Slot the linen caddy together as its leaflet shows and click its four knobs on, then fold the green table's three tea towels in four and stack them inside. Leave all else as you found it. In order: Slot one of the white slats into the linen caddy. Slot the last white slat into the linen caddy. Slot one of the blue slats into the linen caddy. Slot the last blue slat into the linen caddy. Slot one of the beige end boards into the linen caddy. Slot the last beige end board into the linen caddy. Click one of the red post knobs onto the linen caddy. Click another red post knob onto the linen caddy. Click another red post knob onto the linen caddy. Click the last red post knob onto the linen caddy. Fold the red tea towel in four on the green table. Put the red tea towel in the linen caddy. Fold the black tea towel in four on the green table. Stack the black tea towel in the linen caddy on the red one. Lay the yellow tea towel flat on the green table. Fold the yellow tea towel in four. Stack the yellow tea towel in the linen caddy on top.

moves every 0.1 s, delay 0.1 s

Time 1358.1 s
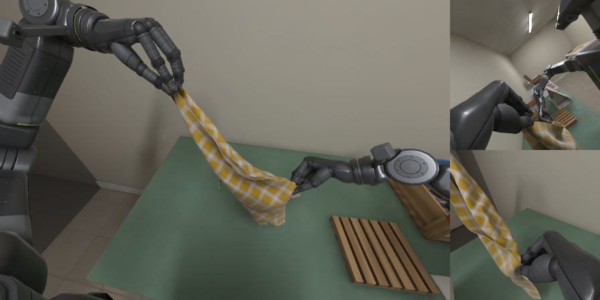C543 R544593311434570474466503594000t515539626i523549625m504548626r487547622l472549609e631552239 L473530321560578482425562522000t515464626i521451625m504451627r487453622l472451609e385560301 E512542

R515479487502500497500 L489518492500496500500
R515479487502500496500 L490519492500496500500
R513479486502501496500 L491519492500496500500e482500474
R513478486502501496500 L492520493500496500500e481497471
R512479485502500496500 L492520493500497500500
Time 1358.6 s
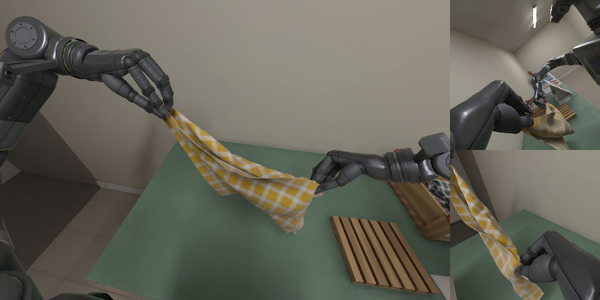C543 R552583305438575478468502595000t515539626i523549625m504548626r487547622l472549609e633550227 L467540317562578487424563516000t515465626i521451625m504451627r487453622l472451609e375563288 E512542

R511479485502500496500 L493520493500497499500
R510479484501500496500 L494520493500496499500
R510479484501501496500 L495520494499496500500
R509479484502501496500 L495520494499497500500
R508480485502500496500 L496520494500497500500
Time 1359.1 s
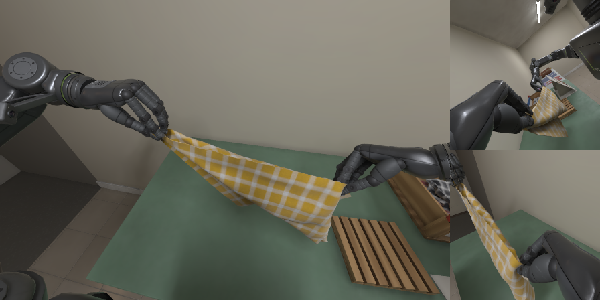C543 R557573298443580481469501595000t515539626i523549625m504548626r487547622l472549609e634550218 L464550315563577491424564511000t515465626i521451625m504451627r487453622l472451609e367559273 E512542

R506484489501500497500 L498515496
R504489493 L499510498500498500500
R503492495500500499500 L499508499
R503492495500500499500 L499507499500499500500
R503492495501500499500 L499507499500499500500e498497493
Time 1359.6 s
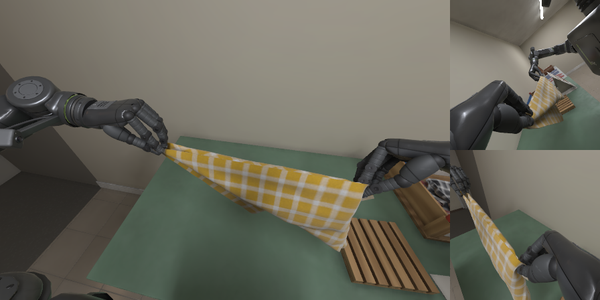C543 R561565292447583483470500595000t515539625i523549625m504548626r487547622l472549609e634550214 L463558312564577493424564508000t515464626i521451625m504451627r487453622l472451609e364554265 E512542

R503492494501500499500 L499507498e498499493
R503493495500500499500 L500506498500499500500e498501494
R502495497500500499500e501499499 L500503500e499504497
Re501497499 Le499503499
hold
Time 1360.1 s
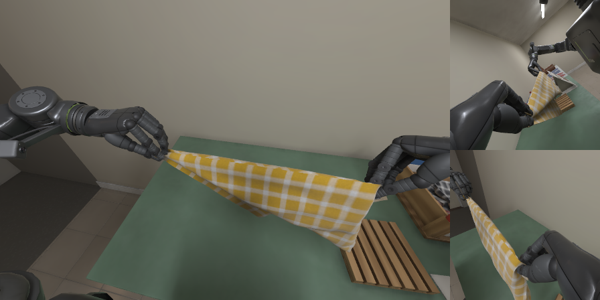C543 R562561289449585485471500596000t515539625i523549625m504548626r487547622l472549609e634550212 L462561311564576494424565507000t515464626i521451625m504450627r487453622l472451609e363553263 E512542

L500499501
hold
hold
hold
hold
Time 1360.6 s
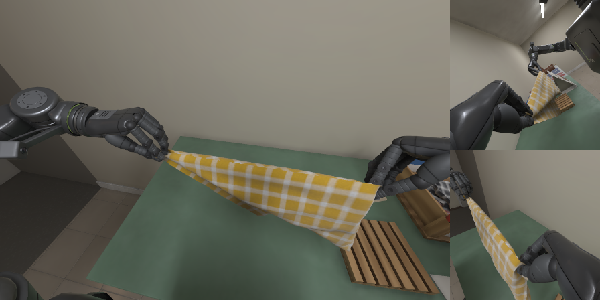C543 R562562289449585485471500596000t515539625i523549625m504548626r487547622l472549609e633550212 L462562311564576494424564507000t515464626i521451625m504450627r487453622l472451609e363554263 E512542

hold
hold
hold
hold
hold
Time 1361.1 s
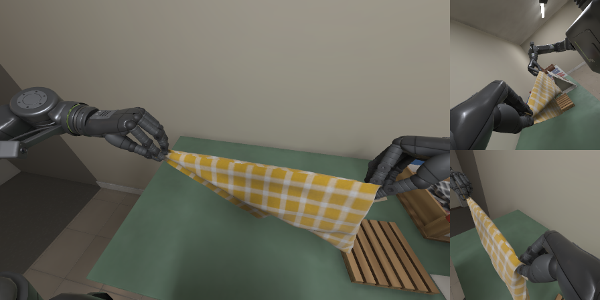C543 R562562289449585485471500596000t515539625i523549625m504548626r487547622l472549609e633550212 L462562311564576494424564507000t515464626i521451625m504450627r487453622l472451609e363554263 E512542

hold
hold
hold
hold
hold
